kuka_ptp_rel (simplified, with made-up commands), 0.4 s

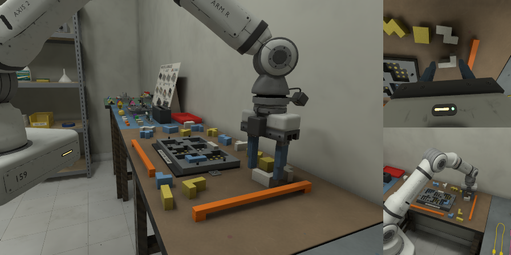R joints -1 47 81 0 52 -37, 696 5 34, 1 0 -100, 61 -79 1, 58. Torso joints 437. Camera 583 -454 221, -9 97 -22, 99 10 2

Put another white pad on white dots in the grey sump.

PTP_REL {A1 0.00, A2 0.39, A3 0.01, A4 0.00, A5 -0.46, A6 0.01}
GRIP(42.4)
